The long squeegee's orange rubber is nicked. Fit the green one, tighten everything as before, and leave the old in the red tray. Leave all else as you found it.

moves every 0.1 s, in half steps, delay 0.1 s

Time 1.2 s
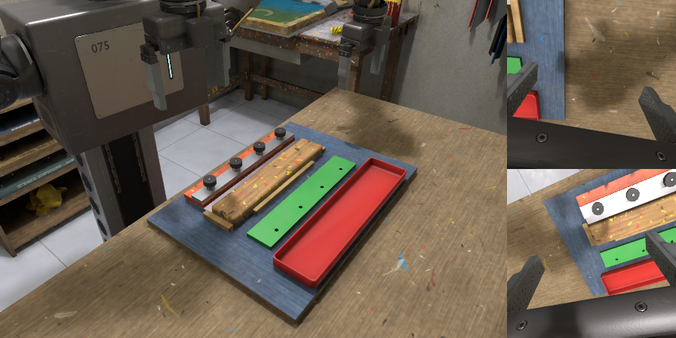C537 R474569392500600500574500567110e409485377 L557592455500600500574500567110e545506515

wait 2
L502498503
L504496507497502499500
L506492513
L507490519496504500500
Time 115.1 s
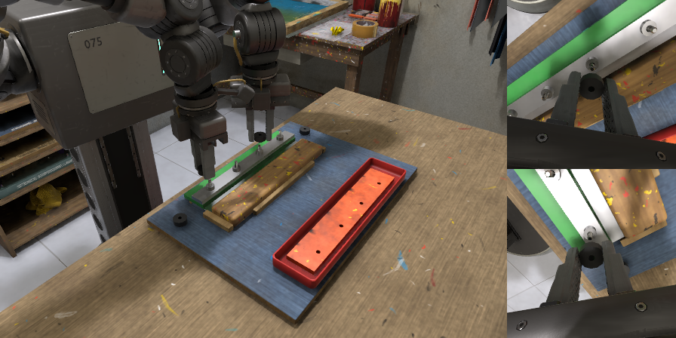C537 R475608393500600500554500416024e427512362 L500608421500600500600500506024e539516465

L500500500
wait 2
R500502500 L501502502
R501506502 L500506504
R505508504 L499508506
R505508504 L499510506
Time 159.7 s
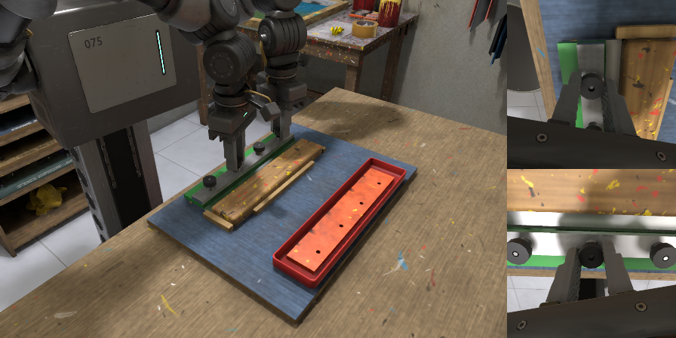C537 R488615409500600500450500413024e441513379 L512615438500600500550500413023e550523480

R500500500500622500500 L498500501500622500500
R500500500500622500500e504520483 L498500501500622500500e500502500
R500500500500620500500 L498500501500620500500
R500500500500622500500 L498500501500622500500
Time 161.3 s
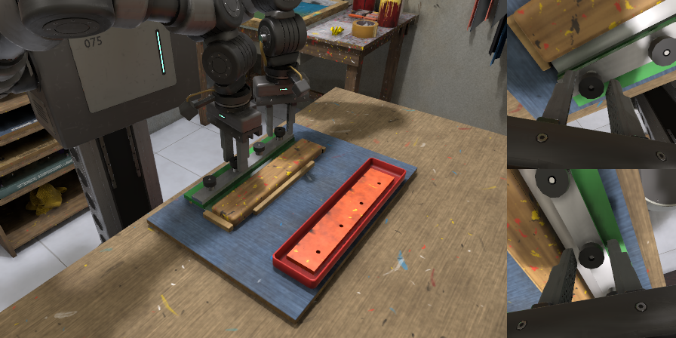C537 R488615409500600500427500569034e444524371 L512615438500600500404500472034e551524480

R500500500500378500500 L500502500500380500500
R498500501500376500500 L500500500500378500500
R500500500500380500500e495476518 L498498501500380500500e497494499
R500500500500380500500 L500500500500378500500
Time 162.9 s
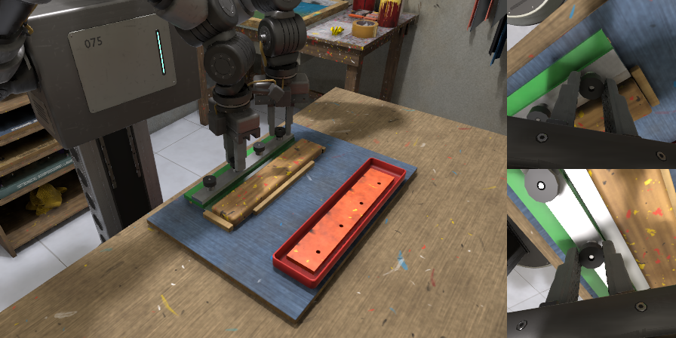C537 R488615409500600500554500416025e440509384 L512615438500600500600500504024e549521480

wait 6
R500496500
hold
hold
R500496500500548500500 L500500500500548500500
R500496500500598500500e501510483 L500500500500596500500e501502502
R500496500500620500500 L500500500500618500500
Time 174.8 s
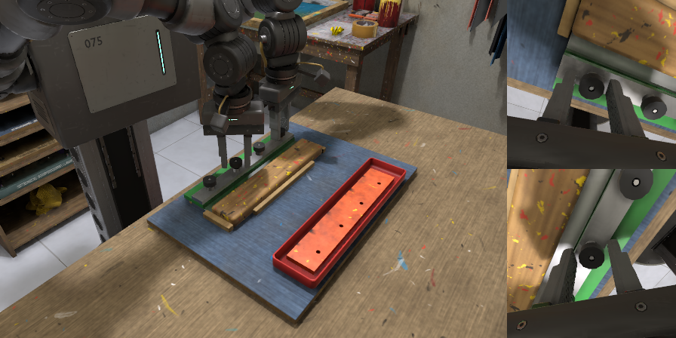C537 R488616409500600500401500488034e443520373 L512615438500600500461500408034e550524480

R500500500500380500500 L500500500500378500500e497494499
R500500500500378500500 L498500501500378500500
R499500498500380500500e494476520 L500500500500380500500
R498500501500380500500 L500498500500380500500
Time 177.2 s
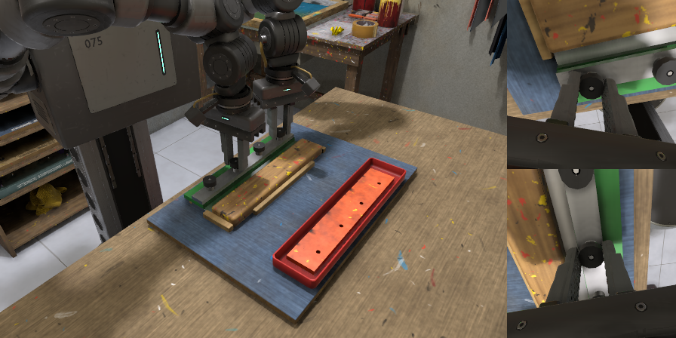C537 R488616409500600500424500566024e444523371 L512616438500600500405500468024e551525480

R499500498500614500510 L500500500500614500510
R499500498500578500500 L500500500500578500500
hold
R499500503500464500500 L498500501500464500500
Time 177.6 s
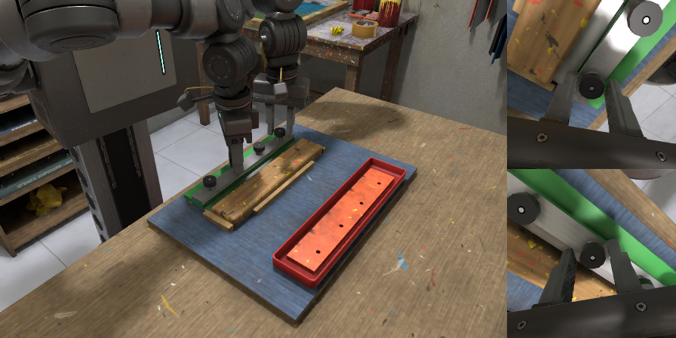C537 R488616408500600500481500598034e444528369 L512616438500600500406500533034e551525480

R499500503500410500500e496478512 L498500501500410500500e497494499
R498498501500382500500 L500500500500384500500
R499498498500378500500 L500500500500378500500
R500500500500378500500 L500500500500378500500e496494500
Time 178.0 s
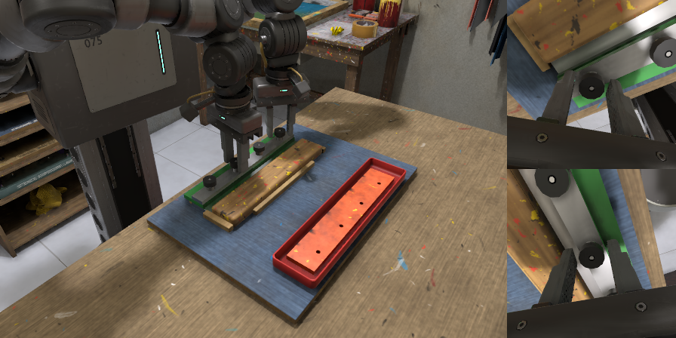C537 R488616409500600500427500568034e444524370 L512616438500600500404500471034e551525480

R501500502500380500500 L500500500500380500500
R500500500500378500500e493474519 L500498500500378500500
R498500501500378500500 L498498501500378500500
R500498500500380500500 L500500500500380500500
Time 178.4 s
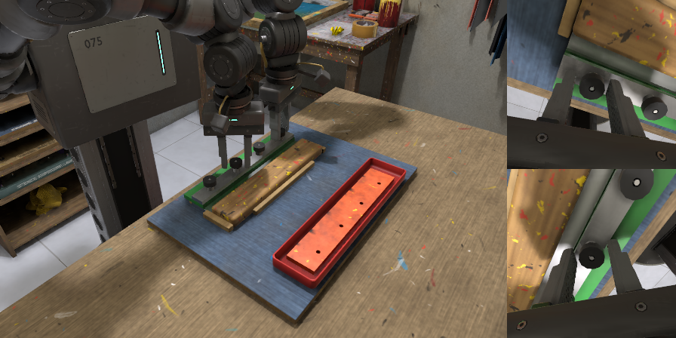C537 R488616409500600500401500487034e443520373 L512616438500600500461500408034e550524480

R500498500500380500500e495476518 L499500498500380500500e496492498
R499500498500378500500 L499500498500378500500
R500500500502378499500 L500498500500378500500
R500500500502378499500e494476520 L500500500500378500500e498496501
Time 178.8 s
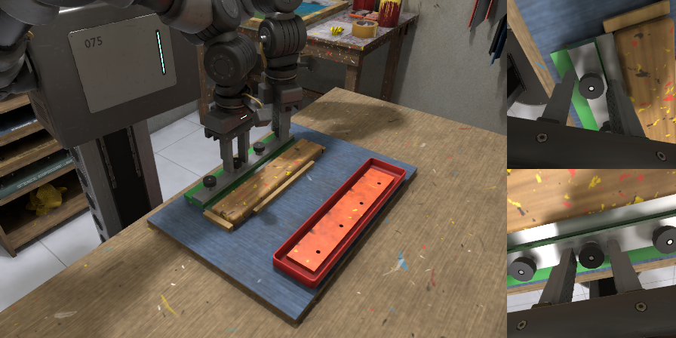C537 R488616409500600500446499416034e442515377 L511616438500600500545500411034e550523480

R500500500500378500500 L500500500500378500500
R498500501500378500500 L500500500500376500500
R500498500500386500466 L498500501501384502466e497496502
R499498498500422500500 L500500500501422502500
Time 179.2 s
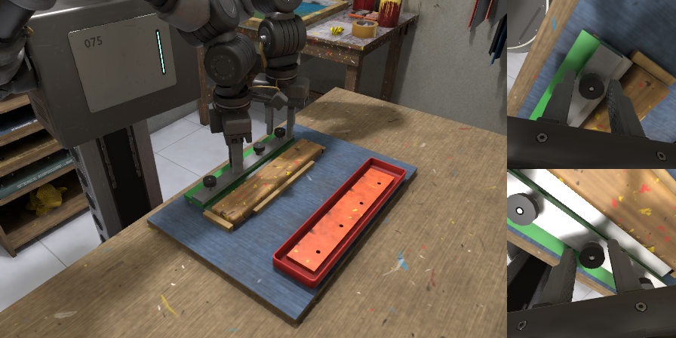C537 R488616409500600500529500404034e441511382 L512616438500600500598500478034e549522480

R499500498500462500500 L500498500500462500500
R500500500500488500500
L500500500500498500500
hold
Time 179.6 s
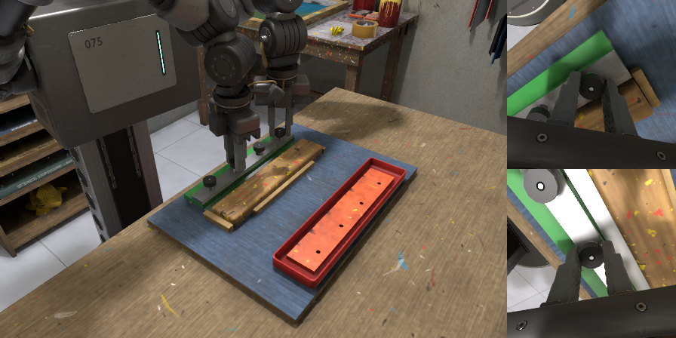C537 R488616409500600500554500416024e441509384 L512616438500600500600500504024e549522480

hold
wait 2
R500500500500548500500 L500500500500548500500
R500500500500598500500e503512482 L500500500500598500500
R500500500500620500500 L500500500500620500500
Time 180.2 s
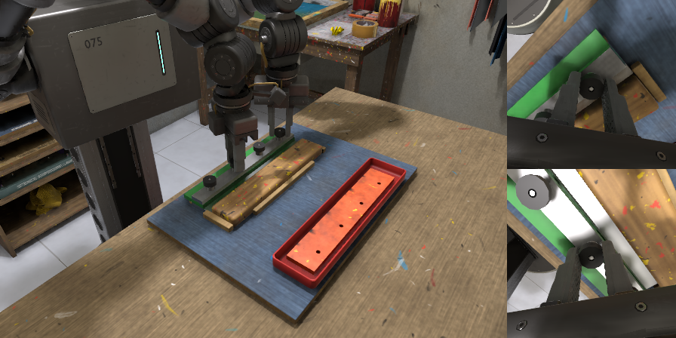C537 R488616409500600500534500406024e441510383 L512616438500600500598500482024e549522480

R500500500499622498500 L498500501500622500500e499500498
R500500500500622500500 L498500501500622500500
R500500500500622500500e503520479 L498500501500622500500
R500500500500622500500 L500500500500622500500
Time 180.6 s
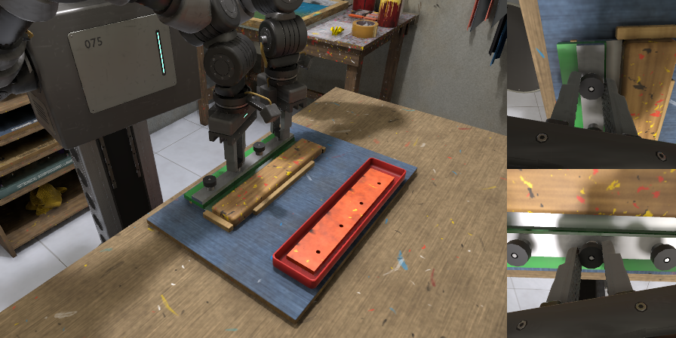C537 R488616409500600500449500414023e441514378 L512616438500600500549500413024e550523480

R500500500500620500500 L498500501500620500500e502502499
R500500500500620500500 L498500501500620500500
R500500500500622500500e505520485 L498500501500622500500
R500500500500622500500 L498500501500622500500
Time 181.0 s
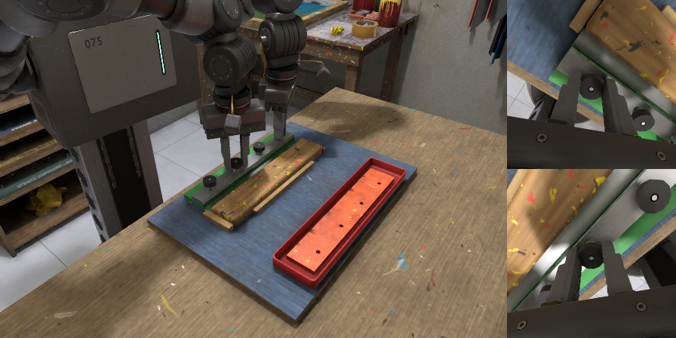C537 R488616409500600500401500484023e443519374 L512616438500600500465500406024e550524480

R500500500500622500500 L498500501500622500500e503502501
R500500500500622500500 L498500501500622500500
R500500500500622500500 L498500501500622500500e501500502
R500500500500622500500 L498500501500622500500
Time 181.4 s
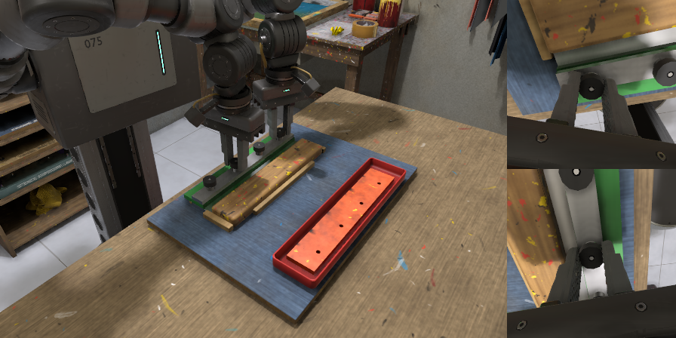C537 R488616409500600500424500565023e444524371 L512616438500600500406500467024e551525480

R500500500500614500511e504518491 L498500501500616500510
R500500500500578500500 L498500501500580500500
L500500500500530500500
R500500500500466500500 L500500500500464500500
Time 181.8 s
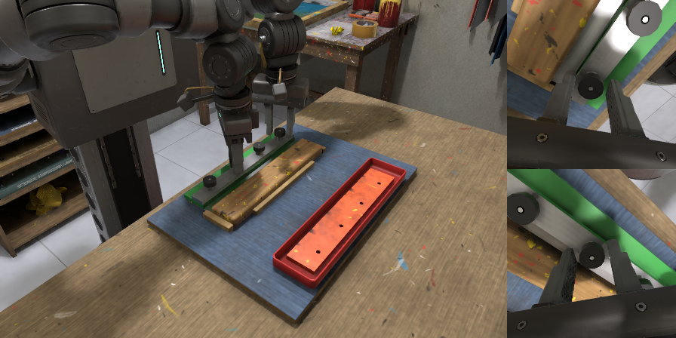C537 R488616409500600500481500598034e444527369 L511616438500600500406500533034e551525480

R500500500500412500500 L500500500500412500500e497494499
R498500501500386500500 L500498500500386500500
R498500501500380500500e494474513 L500498500500380500500
R498500501500380500500 L500500500500380500500
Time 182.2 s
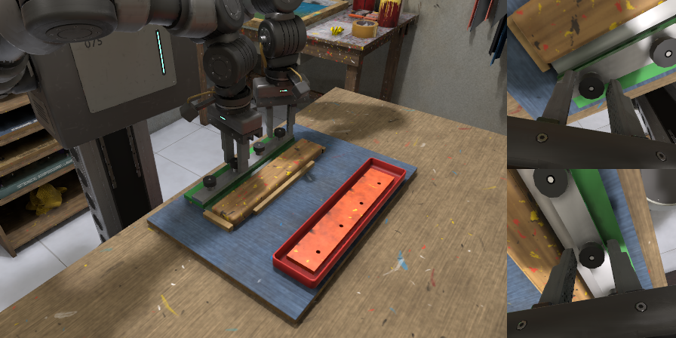C537 R488616409500600500428500569034e444525370 L512616438500600500404500472034e551525480

R500498500500382500500 L500500500500382500500e496492500
R500498500500380500500 L500500500500382500500
R500500500500380500500e495476518 L500498500500382500500
R500500500500382500500 L498500501500382500500
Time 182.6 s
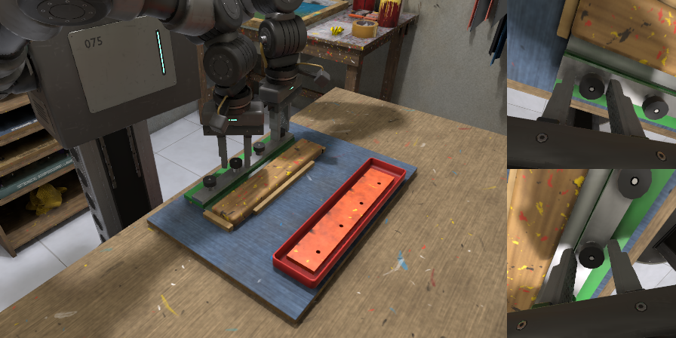C537 R488616409500600500401500490034e443520373 L512616438500600500458500409034e550524480

R500500500500382500500 L500500500500380500500e497494499
R499498498500382500500 L500500500500380500500
R499498498500380500500e493476519 L499498498500380500500
R500500500500380500500 L498500501500382500500
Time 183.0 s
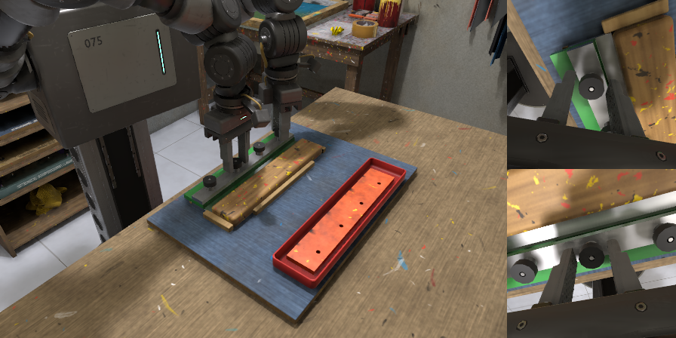C537 R488616408500600500442499418034e442516377 L512616438500600500542500409034e550523480

R498500501500388500466 L500500500500388500466e496494500
R500500500502424499500 L500500500500422500500
R499500498502464499500 L500498500500462500500
R500500500500488500500
